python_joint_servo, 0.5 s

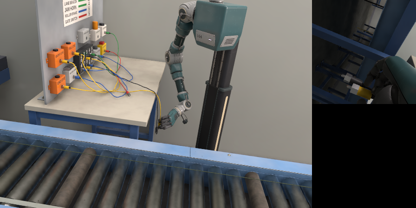R joints -12 30 -76 70 -97 -67 61, 227 -136 656, 80 -48 -36, 51 86 -1, 13, tips 17 27 106, 18 66 108, 7 44 74, -10 40 66, -21 39 60. Torso joints 803. Base. Camera 1139 989 1486, -56 -71 -43, -81 58 9
arm.servo_j([-0.202, 0.520, -1.326, 1.221, -1.701, -1.177, 1.073])
arm.gripper.move(0.013)
arm.move_thumb(0.017, 0.027, 0.106)
arm.move_index(0.018, 0.066, 0.108)
arm.move_middle(0.007, 0.044, 0.074)
arm.move_ring(-0.010, 0.040, 0.066)
arm.move_little(-0.021, 0.039, 0.060)
torso.move(0.803)
base.move(0.000, 0.000, 0.000)

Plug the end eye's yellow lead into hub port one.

arm.servo_j([-0.201, 0.517, -1.327, 1.214, -1.702, -1.178, 1.076])
arm.gripper.move(0.005)
arm.move_thumb(0.017, 0.032, 0.106)
arm.move_index(0.018, 0.059, 0.108)
